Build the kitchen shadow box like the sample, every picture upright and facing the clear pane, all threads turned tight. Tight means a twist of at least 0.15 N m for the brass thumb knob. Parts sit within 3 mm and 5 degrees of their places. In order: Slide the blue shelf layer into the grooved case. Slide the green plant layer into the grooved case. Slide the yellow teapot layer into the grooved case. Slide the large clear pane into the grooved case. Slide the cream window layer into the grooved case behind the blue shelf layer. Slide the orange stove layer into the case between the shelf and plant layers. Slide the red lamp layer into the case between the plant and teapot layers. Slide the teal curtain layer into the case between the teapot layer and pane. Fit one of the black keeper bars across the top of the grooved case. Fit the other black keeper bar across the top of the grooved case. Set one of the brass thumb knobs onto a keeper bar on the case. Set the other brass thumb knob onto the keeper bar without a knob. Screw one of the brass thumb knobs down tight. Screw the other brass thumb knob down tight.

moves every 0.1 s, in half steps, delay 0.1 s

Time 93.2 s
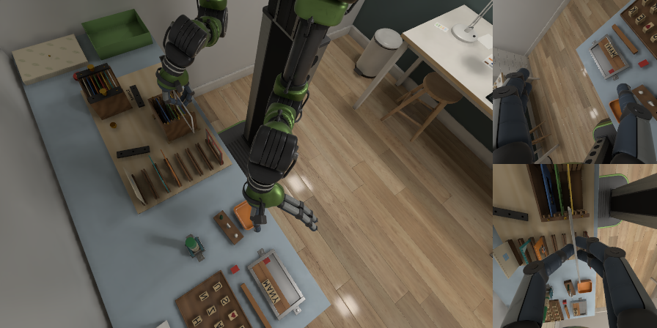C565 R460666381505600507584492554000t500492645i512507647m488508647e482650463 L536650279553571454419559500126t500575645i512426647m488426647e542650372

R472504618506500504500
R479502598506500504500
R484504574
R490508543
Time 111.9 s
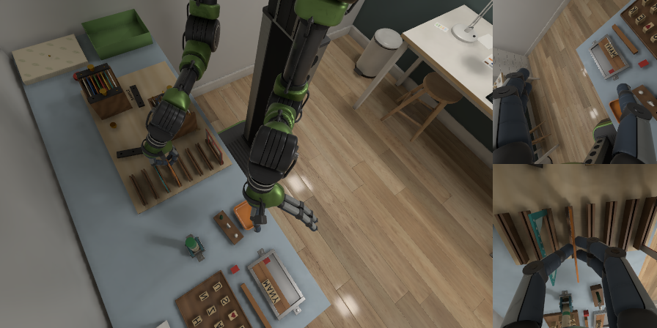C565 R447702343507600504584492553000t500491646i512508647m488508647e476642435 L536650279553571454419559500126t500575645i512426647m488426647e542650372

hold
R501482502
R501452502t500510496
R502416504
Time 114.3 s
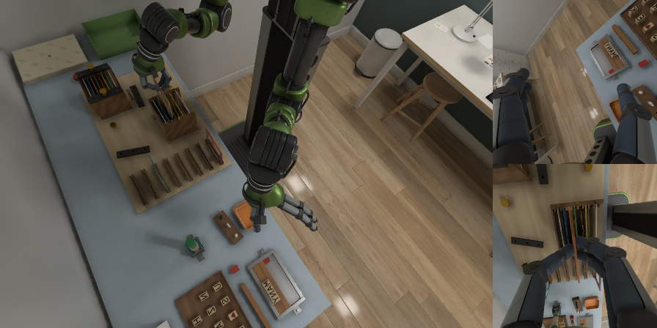C565 R439669398502599511584492553000t500492645i512508646m488508646e484650472 L536650279553571454419559500126t500575645i512426647m488426647e542650372

hold
Rm500492496
hold
hold
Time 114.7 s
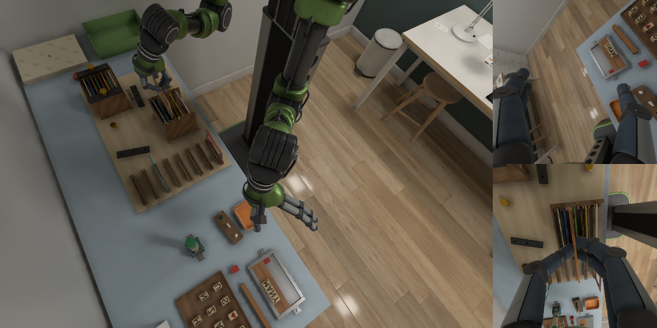C565 R439670398502599511584492553000t500492645i512508646m488508646e484650473 L536650279553571454419559500126t500575645i512426647m488426647e542650372

R501504502
R501510502502502499500
R501514502
R501514502
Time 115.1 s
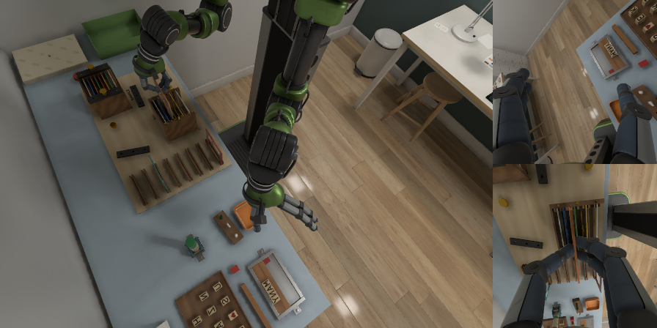C565 R439671398502599512585492553000t500492645i512508646m488508646e484650473 L536650279553571454419559500126t500575645i512426647m488426647e542650372

R502514499
R503514497
R503516497
R503518501
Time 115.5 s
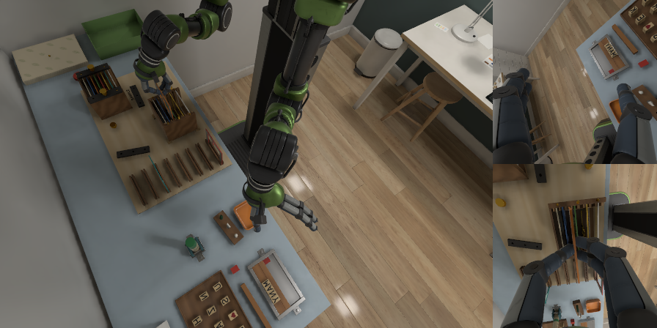C565 R439674398503599512585491552000t500492645i512507646m488508646e484650473 L536650279553571454419559500126t500575645i512426647m488426647e542650372

R499522507495500498500
R495528513489500494500
R492538517488500492500
R494546516489500494500
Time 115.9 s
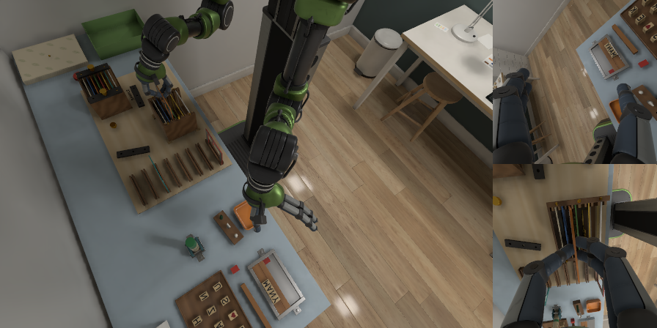C565 R439678398505599509585491553000t500492645i512507646m488508646e485650476 L536650279553571454419559500126t500575645i512426647m488426647e542650372

R498554510
R500556504
R501556502
R501552502
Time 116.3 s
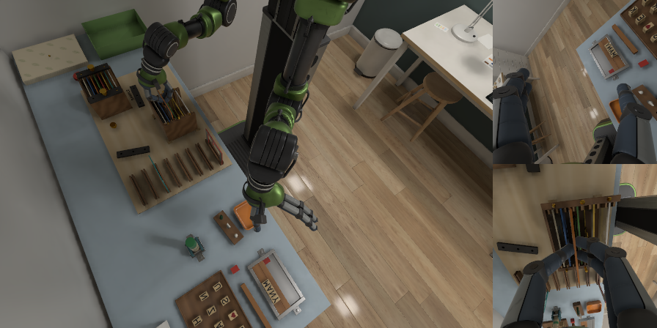C565 R438688400507600505585491553000t500492645i512507646m488508646e488650480 L536650279553571454419559500126t500575645i512426647m488426647e542650372

R501542502
R502530504
R502518504
hold
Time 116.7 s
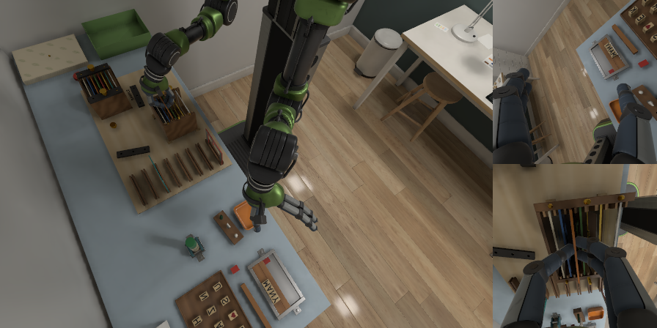C565 R438695400507600505585491553000t500492645i512507646m488508646e489650482 L536650279553571454419559500126t500575645i512426647m488426647e542650372

hold
hold
Rt500507497i500493498m500494498
Rt500503499i500498499m500498499
Rt500499500i500501500m500501500
